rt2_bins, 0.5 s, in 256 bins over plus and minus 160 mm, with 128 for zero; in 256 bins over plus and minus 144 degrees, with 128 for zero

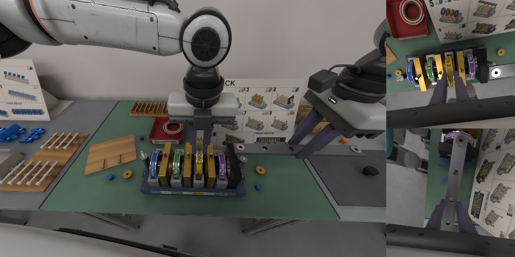R 399 -231 190, 0 0 -100, 99 14 0, 32. L 361 32 178, 0 0 -100, 14 -99 0, 18. Base. Head 10 46. Camera 151 13 477, 69 12 -72, 17 -99 0

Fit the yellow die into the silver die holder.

0 128 128 128 128 128 128 255 128 127 118 128 128 128 255 128 128 128 128 128
